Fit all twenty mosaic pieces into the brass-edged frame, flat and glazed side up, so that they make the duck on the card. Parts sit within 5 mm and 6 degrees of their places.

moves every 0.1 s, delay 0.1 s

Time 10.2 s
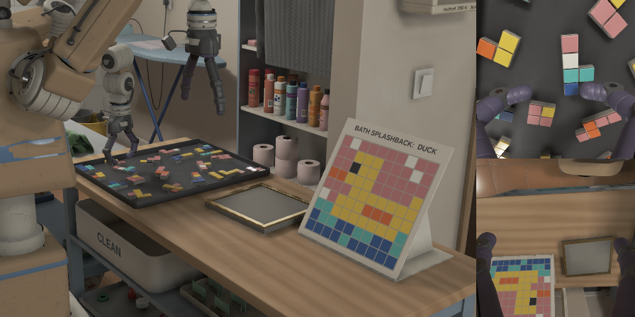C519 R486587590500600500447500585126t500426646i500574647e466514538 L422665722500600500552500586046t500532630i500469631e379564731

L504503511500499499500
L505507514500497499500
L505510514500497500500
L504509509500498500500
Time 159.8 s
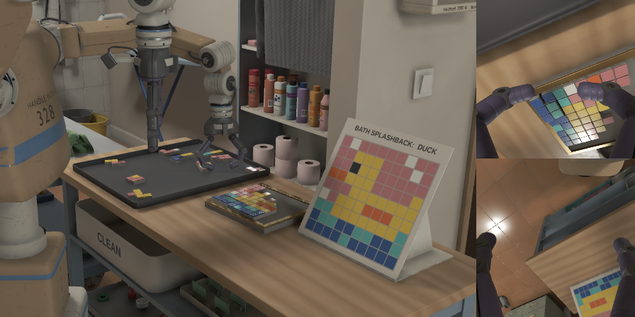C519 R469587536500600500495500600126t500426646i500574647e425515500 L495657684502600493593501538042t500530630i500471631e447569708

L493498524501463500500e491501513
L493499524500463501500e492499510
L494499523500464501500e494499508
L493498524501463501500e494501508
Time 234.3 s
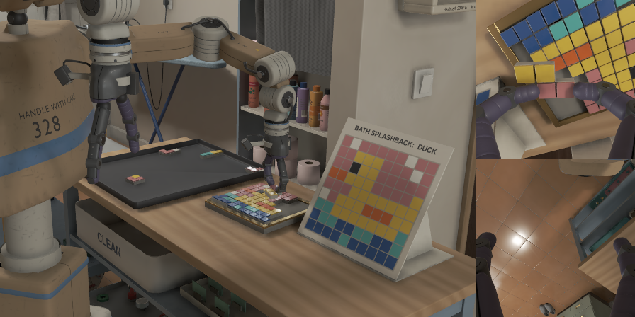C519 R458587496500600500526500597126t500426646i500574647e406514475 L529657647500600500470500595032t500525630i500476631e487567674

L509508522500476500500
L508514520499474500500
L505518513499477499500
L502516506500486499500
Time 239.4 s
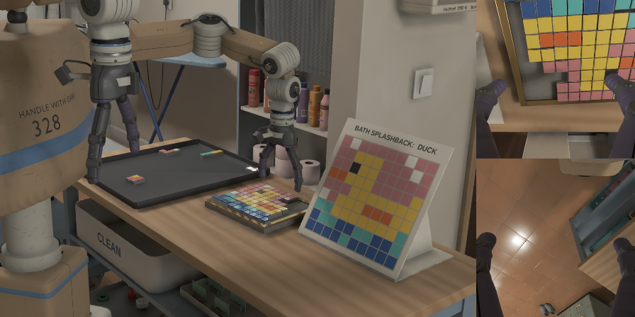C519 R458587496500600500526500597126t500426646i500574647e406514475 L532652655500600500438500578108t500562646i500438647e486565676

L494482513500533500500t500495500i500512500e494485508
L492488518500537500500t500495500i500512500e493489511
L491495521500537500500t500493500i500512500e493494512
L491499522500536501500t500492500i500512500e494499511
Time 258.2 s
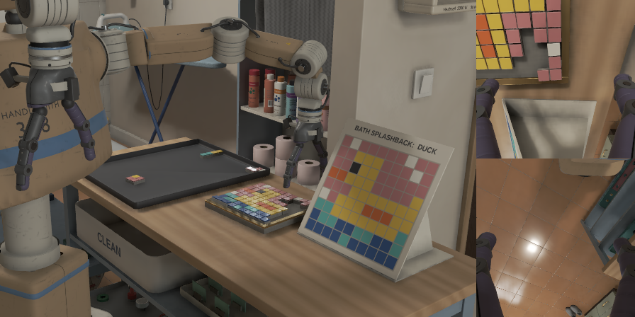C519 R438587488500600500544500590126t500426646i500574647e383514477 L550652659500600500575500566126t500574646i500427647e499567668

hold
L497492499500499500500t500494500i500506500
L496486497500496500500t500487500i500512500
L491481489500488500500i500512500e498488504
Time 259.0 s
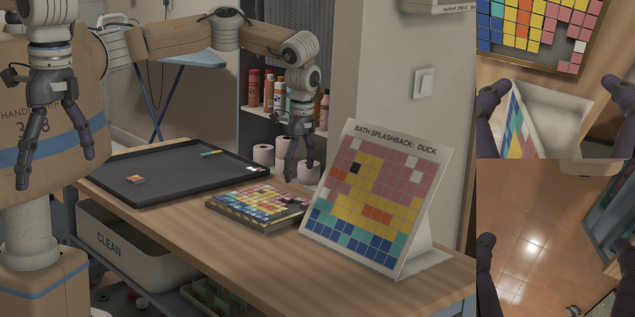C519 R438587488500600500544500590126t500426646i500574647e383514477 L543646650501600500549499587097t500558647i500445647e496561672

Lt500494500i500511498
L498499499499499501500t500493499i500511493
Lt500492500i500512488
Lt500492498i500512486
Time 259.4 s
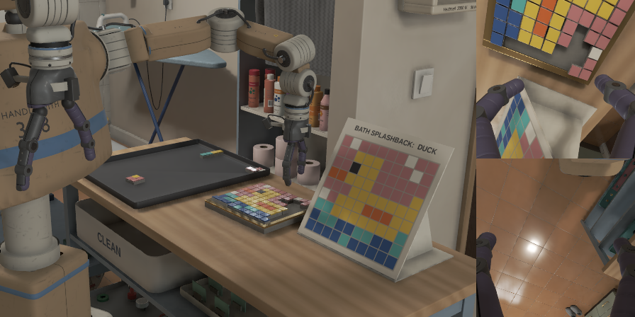C519 R438587488500600500544500590126t500426646i500574647e383514477 L541647647500600500541500591074t500550646i500459643e496562673

Lt500492495i500511490
Lt500492492i500511495
Lt500491490i500503499
Lt500488489i500505500
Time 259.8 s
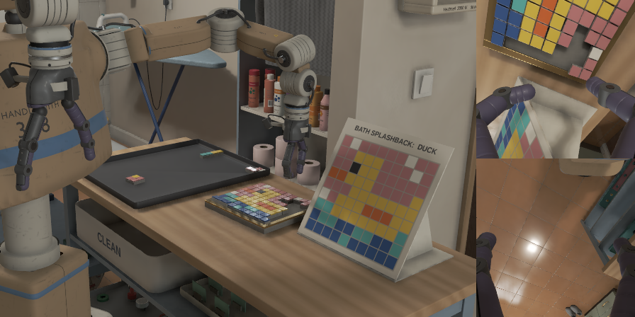C519 R438587488500600500544500590126t500426646i500574647e383514477 L541647647500600500541500591050t500540640i500473631e496562673

Lt500490492
Lt500493496
Lt500495499
Lt500500501i500501499
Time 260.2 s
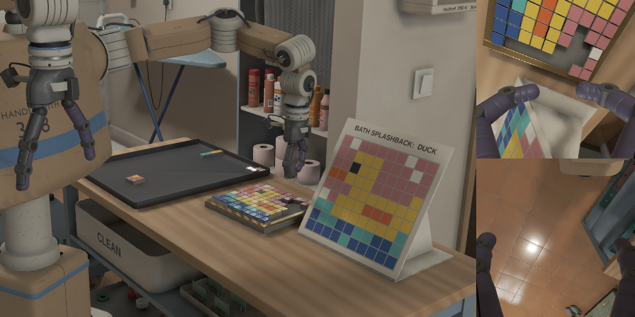C519 R438587488500600500544500590126t500426646i500574647e383514477 L541647647500600500541500591035t500528630i500476631e496562673

Lt500498500
Lt500498500 B499501500
Lt500497499i500499500 B494505503
B485511507
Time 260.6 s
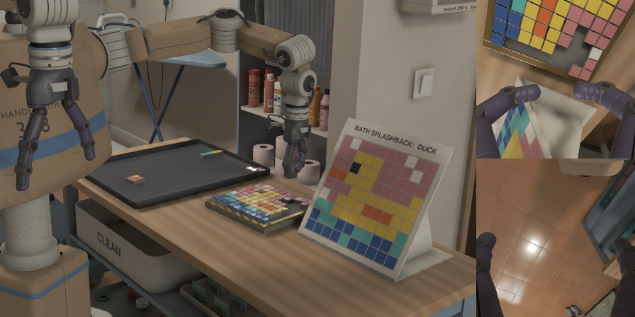C519 R438587488500600500544500590126t500426646i500574647e383514478 L541647647500600500541500591031t500525631i500477630e496562673

B476518511
B469523515
B462528518
B457532521
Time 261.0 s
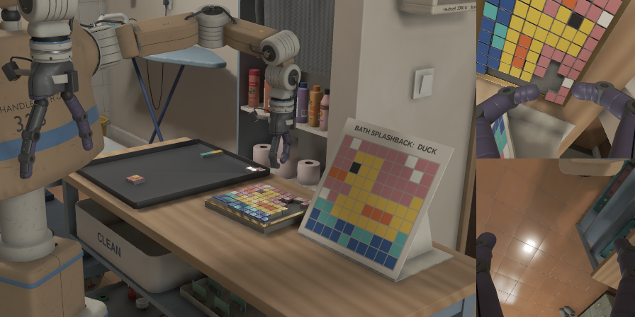C519 R435587503500600500541500591126t500426646i500574647e380514488 L531647666500600500537500593031t500524630i500476630e487561688

B454534523
B452535523
B453535522
B455534521
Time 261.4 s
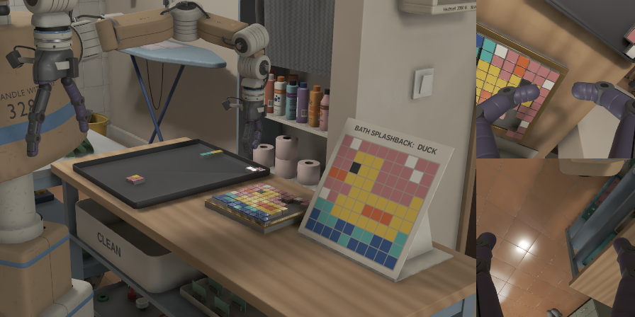C519 R429587529500600500534500594126t500426646i500574647e376514509 L514647698500600500531500595031t500524630i500476630e469562715

B459530519
B464527517
B471522514
B481515510
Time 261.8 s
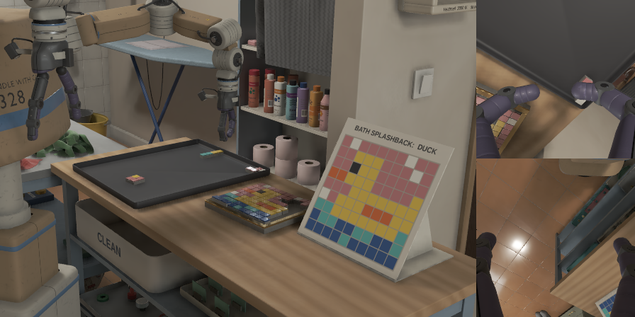C519 R422587550500600500529500596126t500426646i500574647e370514528 L497647724500600500525500597031t500524630i500476630e451562739

B489508506
hold
hold
hold
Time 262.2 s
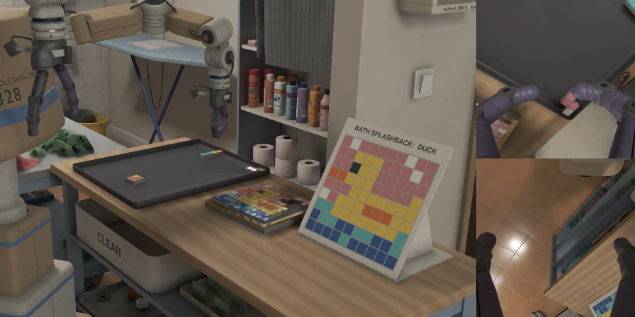C519 R421587554500600500528500596126t500426646i500574647e368514534 L493647729500600500524500597031t500524630i500476630e445562746

hold
hold
hold
hold
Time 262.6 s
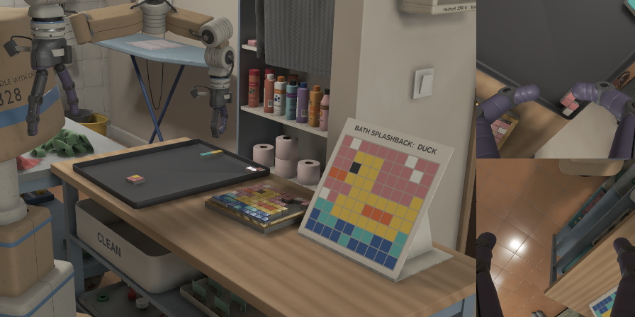C519 R420587555500600500528500596126t500426646i500574647e368514534 L493647729500600500524500597031t500524630i500476630e445562747

hold
L497498517500491500500e497498504
L494499535500482500500e492497511
L492500546500477500500e489503516
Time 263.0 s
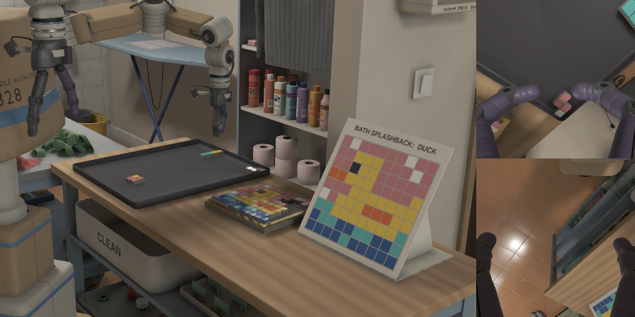C519 R421587554500600500528500596126t500426646i500574647e368514534 L493647734500600500515500599031t500524630i500476630e444561748

L490503551500474500500e488507517
L486508551501472500500
L483515546501473500500
L484527535501473500500
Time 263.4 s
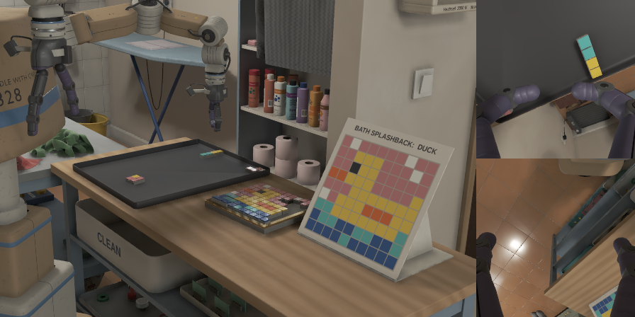C519 R420587555500600500528500596126t500426646i500574647e368514534 L488650756500600500475500597031t500524630i500476630e438563756

L487537525501474500500
L491538514501480499500
L496531505500488499500
L498521501500494499500
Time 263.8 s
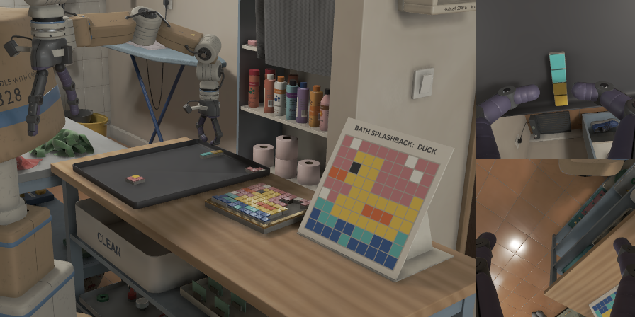C519 R421587554500600500528500596126t500426646i500574647e368514534 L484666766500600500445500583031t500524630i500476630e435572760

L498512500
L498505499
hold
hold
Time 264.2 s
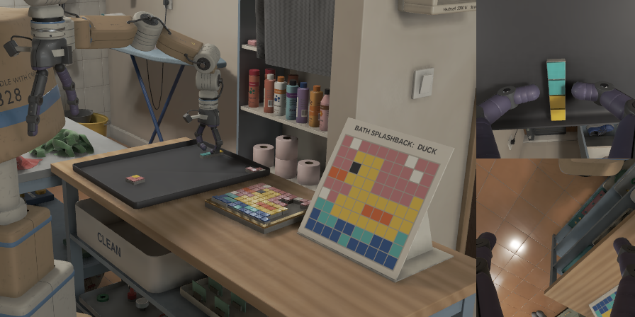C519 R420587554500600500528500596126t500426646i500574647e368514534 L484672766500600500442500581031t500524630i500476630e436575759

hold
L498501500t500496500i500505500
L497504501
L497503500t500496500
Lt500497500i500505500
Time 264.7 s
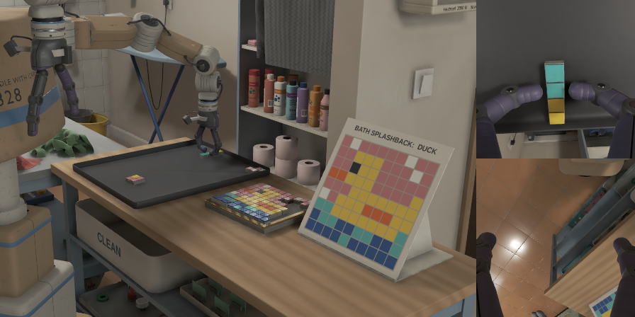C519 R421587554500600500528500596126t500426646i500574647e368514534 L483673767500600500442500582024t500521630i500480630e436576759

L499498499
Lt500497500i500504501
Lt500497500i500505501
Lt500497500i500505500
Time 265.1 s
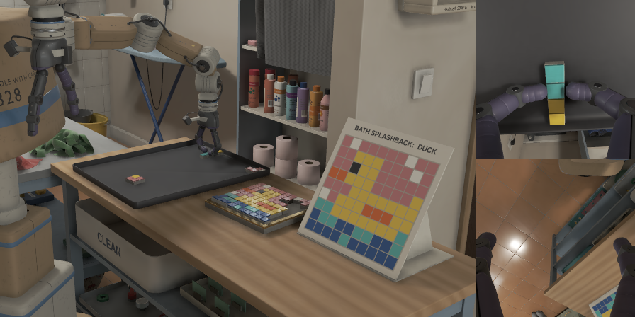C519 R421587554500600500528500596126t500426646i500574647e368514534 L483673767500600500442500582017t500518630i500484631e436576759

Lt500496500i500500499
Lt500500499i500502498
Lt500498498i500505497
L499497499i500507497
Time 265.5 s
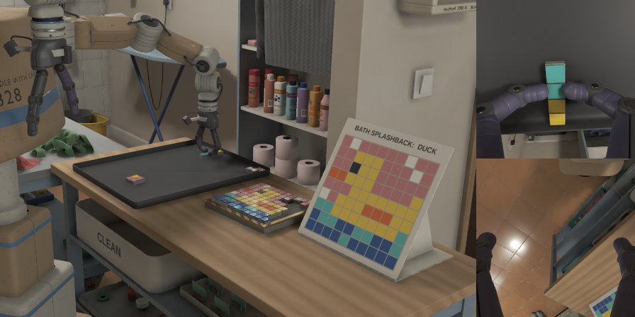C519 R420587554500600500528500596126t500426646i500574647e368514534 L483673767500600500442500582013t500516630i500486630e436576759

L498492499t500497498
L498484499500499500500t500496497i500507497
L499471497500494500500t500495497i500508497
L501463490500488500500t500494497
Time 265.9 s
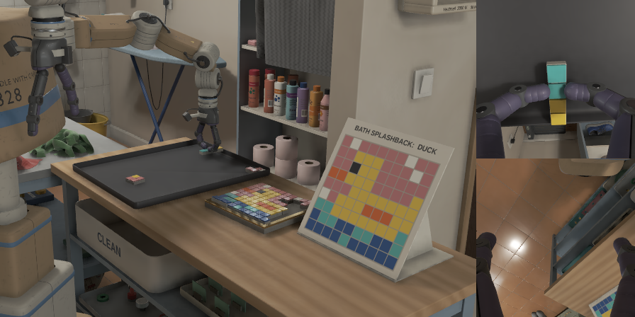C519 R421587554500600500528500596126t500426646i500574647e368514534 L483669767500600500441500580013t500517630i500487630e435575760

L507471471500482500500i500509496
L512482452500479501500
L514491442500481501500
L514497442500486500500e523495473
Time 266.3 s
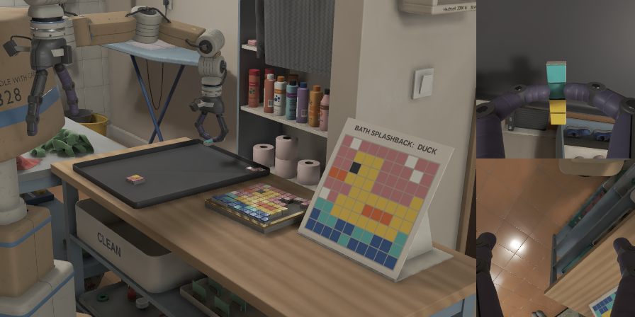C519 R420587554500600500528500596126t500426646i500574647e368514534 L488658751500600500421500562013t500516630i500487631e437570758

Re502500501 L512498452500493500500e521494473
L509497460e518498476
L505495475e512499485
L503492485
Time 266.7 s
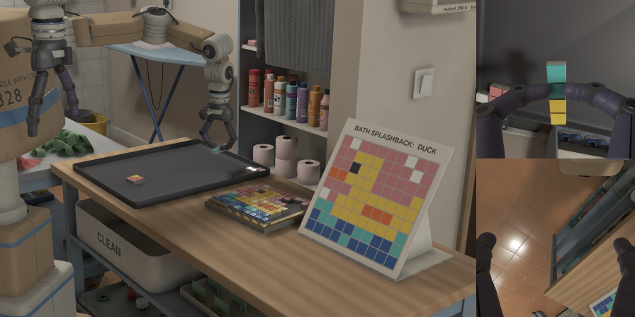C519 R421587554500600500528500596126t500426646i500574647e368514534 L493658732500600501416499554013t500516630i500487631e445569748

L500495493499500500500
hold
hold
hold
hold
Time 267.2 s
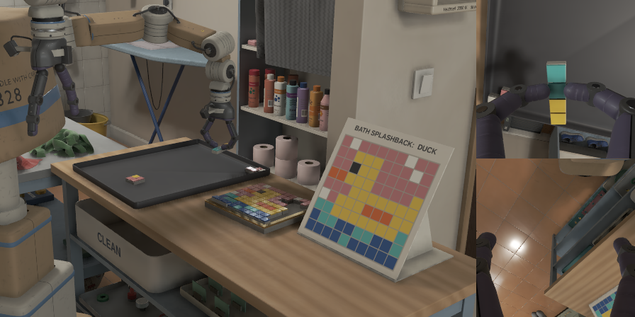C519 R421587554500600500528500596126t500426646i500574647e368514534 L493657729500600500416500554013t500516630i500487631e446568746

hold
L499498500
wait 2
L498498500
hold
B502499500
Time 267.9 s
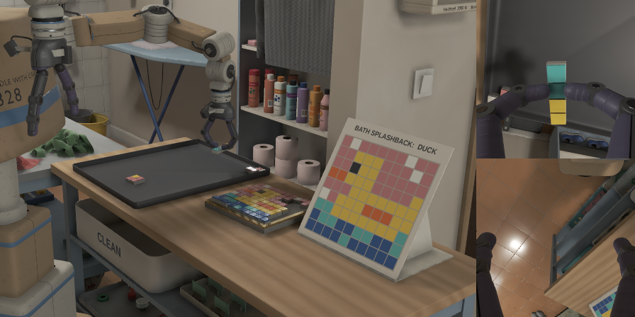C519 R421587554500600500528500596126t500426646i500574647e368514534 L493657730500600500416500554013t500516630i500487631e446568746

B507494498
B514486496
B522479494
L500498496 B529474493
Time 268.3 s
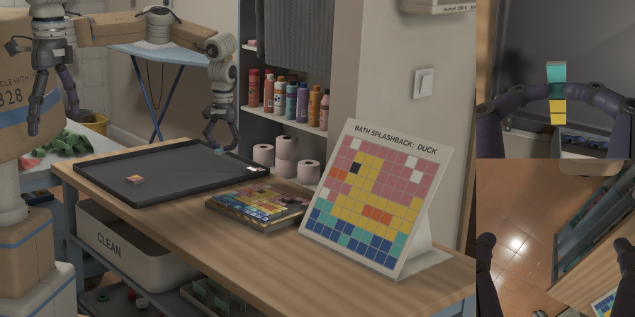C519 R422587551500600499528501596126t500426646i500574647e370514530 L496657726500600499416500554013t500516630i500487631e449568741

B534469491
B537465490
B540463489
B541463489
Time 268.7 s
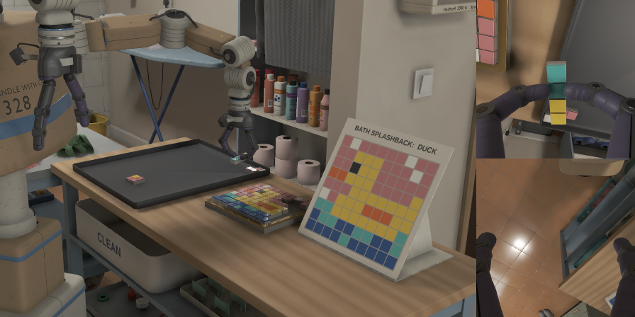C519 R430587532500600500531500595126t500426646i500574647e377514513 L509657704500600500418500557013t500516630i500487631e462568722

B539464490
B536466491
B533469491
B527475492
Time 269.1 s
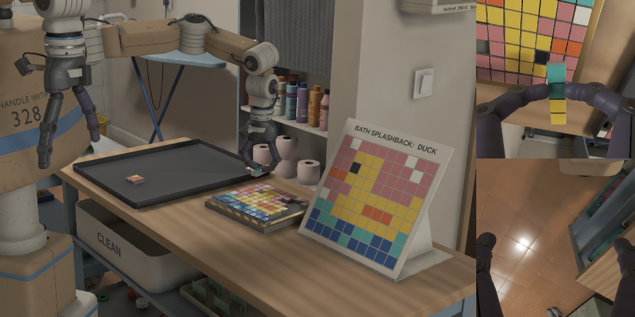C519 R439587509500600500534500594126t500426646i500574647e385514492 L522657679500600500419500559013t500516630i500487631e476568699

B521480494
B513488497
B506495499
hold
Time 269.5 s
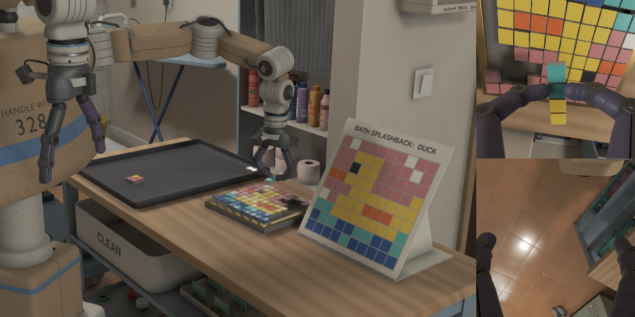C519 R443587496500600500535500593126t500426646i500574647e388514481 L530657665500600500420500561013t500516630i500487631e483568686

hold
hold
hold
hold
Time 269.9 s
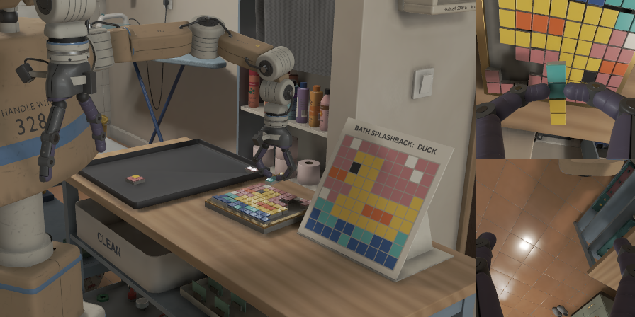C519 R443587497500600500536500593126t500426646i500574647e389514481 L530657665500600500421500561013t500516630i500487631e484568685

hold
hold
L499498481500504499500
L499499460499507498500t500495498i500510494
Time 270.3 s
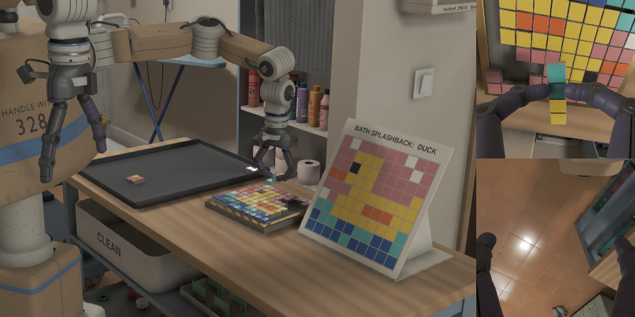C519 R443587497500600500536500593126t500426646i500574647e389514481 L530657665500600500421500561013t500516630i500487631e484568685

L499501448499509498500
L499505444499510497500
L499512455499509497500
L499517470498507498500
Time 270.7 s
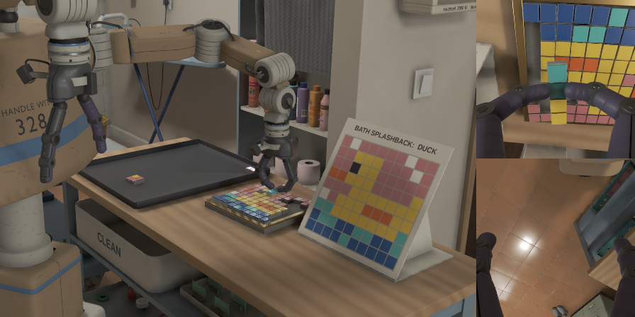C519 R443587496500600500536500593126t500426646i500574647e389514481 L530658644503600499429503570013t500517631i500487631e488569675

L499516484498504499500
L499512495
L498506499
hold
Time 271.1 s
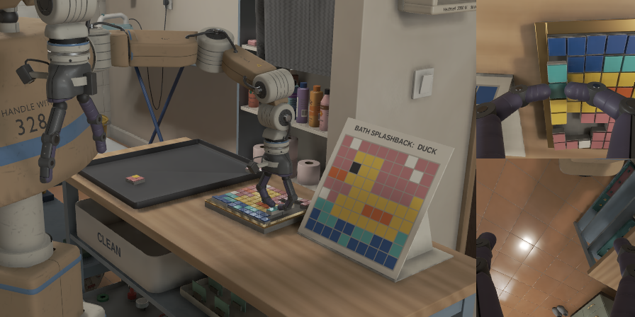C519 R443587496500600500535500593126t500426646i500574647e389514481 L530666636504600497434505575013t500517631i500488631e490574670

Lt500494496i500508495
hold
hold
L499499500501500500500
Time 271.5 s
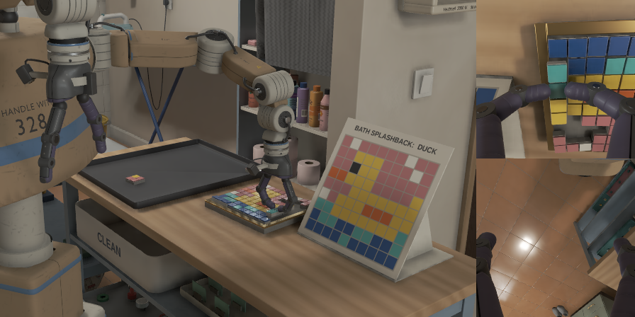C519 R443587496500600500536500593126t500426646i500574647e389514481 L530666636504600497434505575013t500517631i500487631e490574670

L500501500
L499503500501500500500
L499504500
L498502500
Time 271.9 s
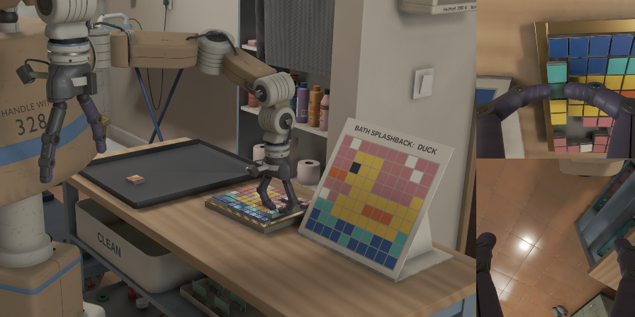C519 R443587496500600500536500593126t500426646i500574647e389514481 L530667636504600498434504575013t500517630i500487631e490575669

L497501500
L497501500
L498500500
L499499500
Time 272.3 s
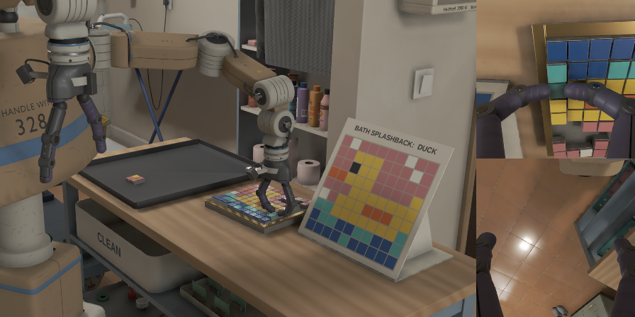C519 R443587496500600500535500593126t500426646i500574647e389514481 L530669636504600498434504575013t500517630i500487631e490576668

L499499500
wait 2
Lt500496498i500506497
Lt500499499i500502499
Lt500501500i500499500
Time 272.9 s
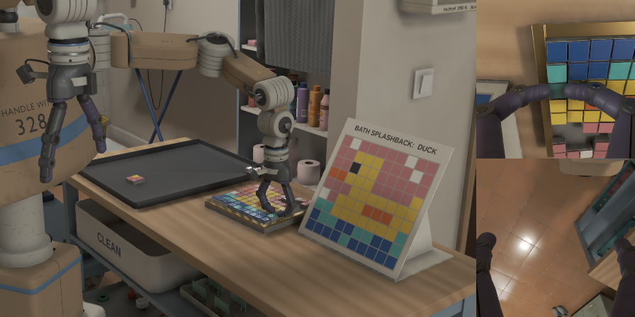C519 R443587496500600500536500593126t500426646i500574647e389514481 L530669636504600498434504575013t500517630i500487631e490576668

Lt500504500i500497500
Lt500505500i500495500
hold
hold
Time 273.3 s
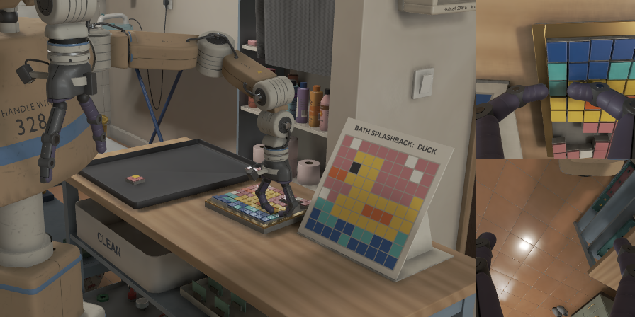C519 R443587496500600500536500593126t500426646i500574647e389514481 L530669636504600498434504575020t500521630i500484631e490576668

hold
L498498500
L498495500
L499490500500500501500t500499500i500499500
L499482500501500502500t500498500
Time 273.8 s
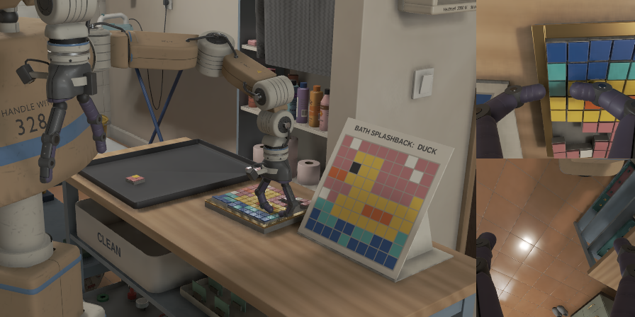C519 R443587496500600500535500593126t500426646i500574647e389514481 L530669636504600498434504575023t500522630i500482631e490575669

L499475500501500502500t500498500e503484493
L499470500501500502500t500498500e501479493
L498469499501500502500e500477491
L498480499
